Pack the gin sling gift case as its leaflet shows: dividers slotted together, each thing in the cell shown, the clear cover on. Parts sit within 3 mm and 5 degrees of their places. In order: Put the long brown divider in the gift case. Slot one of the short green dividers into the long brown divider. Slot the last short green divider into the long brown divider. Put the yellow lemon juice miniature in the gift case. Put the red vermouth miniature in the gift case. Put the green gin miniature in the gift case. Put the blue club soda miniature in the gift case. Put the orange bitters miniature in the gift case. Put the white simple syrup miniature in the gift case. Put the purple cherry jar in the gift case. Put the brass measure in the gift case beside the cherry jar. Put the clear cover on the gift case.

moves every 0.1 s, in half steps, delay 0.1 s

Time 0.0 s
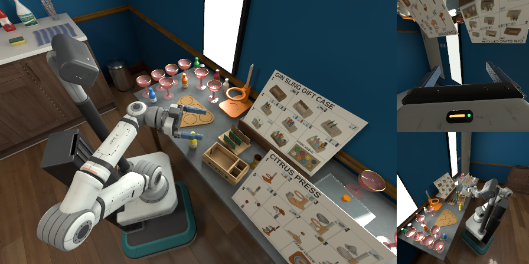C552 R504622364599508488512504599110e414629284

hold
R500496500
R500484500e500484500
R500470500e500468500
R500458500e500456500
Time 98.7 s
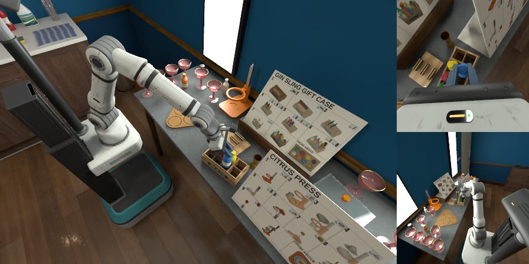C552 R534670361552584486475499403020e425580401

R500508498
R500510498
R500510500
R498510502
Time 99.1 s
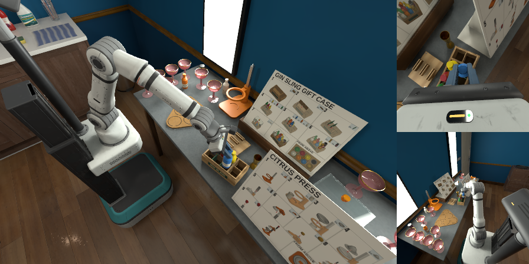C552 R534671361553584487475501403020e425580400

R498510500
R500508500
R500508500
R500510500
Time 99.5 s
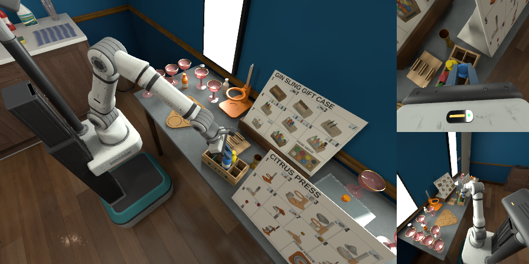C552 R534674361553584487475501403020e426580400

R500510500
R500510500
R500510500
R500512500
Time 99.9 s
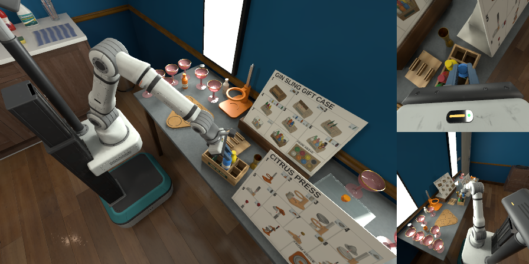C552 R534676361553584487475501403020e427581399

R500512500
R498510500
R498508500
R500510500
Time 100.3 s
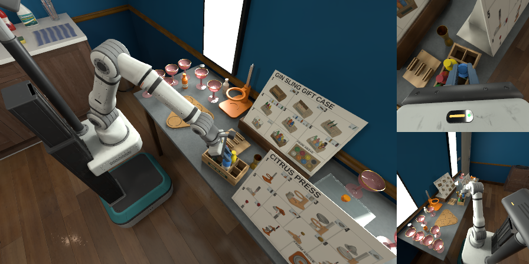C552 R534678361553584487475500403020e428582399

R500510500
R500510500
R500508500
R500510500
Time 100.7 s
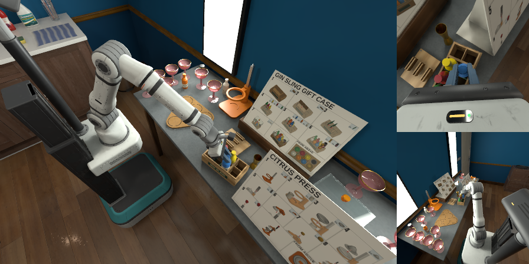C552 R534681361553584487475501403020e429582399

R500510500
R500510500
R498510500
R498510500
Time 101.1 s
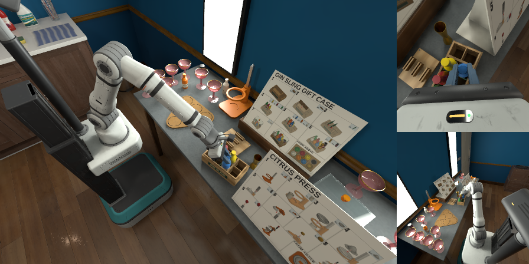C552 R534683361553584487475501403020e430583398

R500510500
R500508500
R500504500
hold
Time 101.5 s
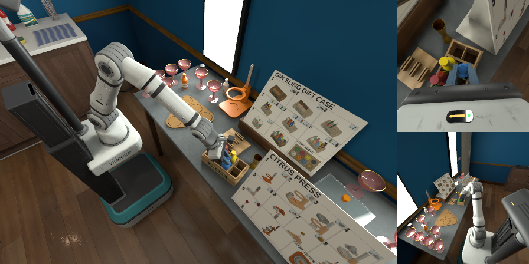C552 R534685361553584487475500403020e431583398

hold
R500502500500500500514
R500502500500500500508
hold
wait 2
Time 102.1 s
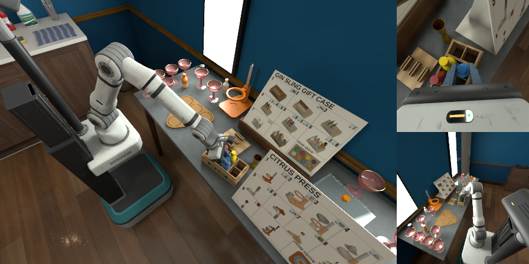C552 R534685361553584487475501403028e431584398

hold
R498486502
R492462502
R489436509500498500500
R487416519500492500500
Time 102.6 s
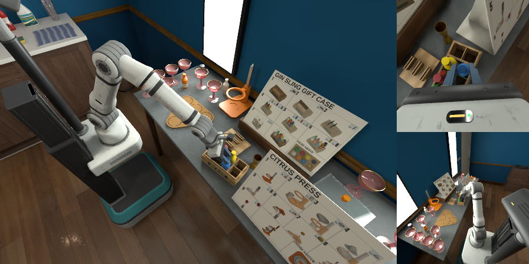C552 R533680362553584487475501403028e429582399

R482428545500486500500
R470460578500478498500
R462490604500474498510
R460500612500472500500
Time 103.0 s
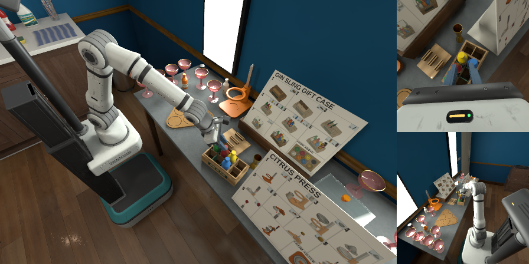C552 R528668374555583493487500401028e419576404

R460502612500472500500
R460502612502472500500
R458500612502472500500
R458500612502472498500
